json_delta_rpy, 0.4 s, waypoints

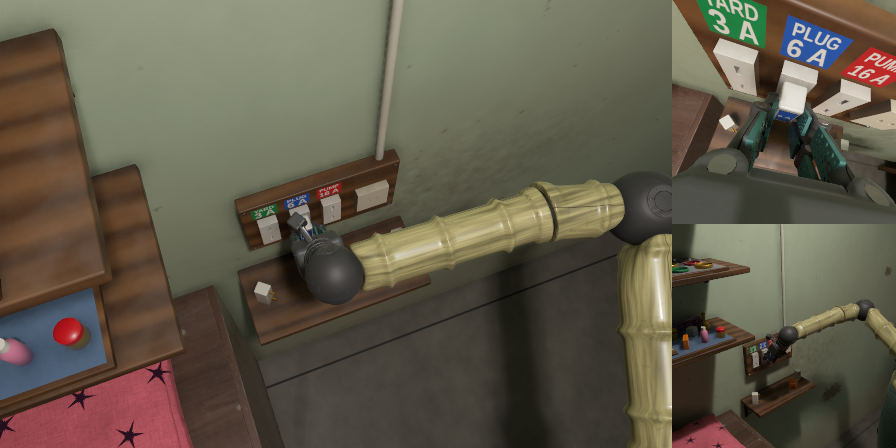R 808 -136 224, 61 -19 -77, -29 -96 1, 25. Base. Camera 427 83 1177, 35 -26 -90, -60 -80 0

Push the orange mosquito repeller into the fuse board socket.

{"arm": {"position": {"x": -2.1, "y": 0.0, "z": -0.2}, "rotation": {"roll": 0.5, "pitch": 0.0, "yaw": -0.1}, "grip": 0.45}, "base": {"forward": -0.7, "left": 0.0, "turn_left": 0.0}}
